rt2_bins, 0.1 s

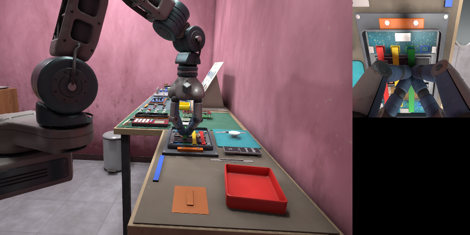R 461 -177 49, 0 0 -100, -3 100 0, 4, tips 0 -11 156, 12 0 156, 0 12 156, -11 0 157. Base. Camera -26 -689 240, 64 73 -21, 76 -65 3

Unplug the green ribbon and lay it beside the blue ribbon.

0 128 128 130 128 128 128 255 128 128 128 128 128 128 128 128 128 128 128 128 128 128 128
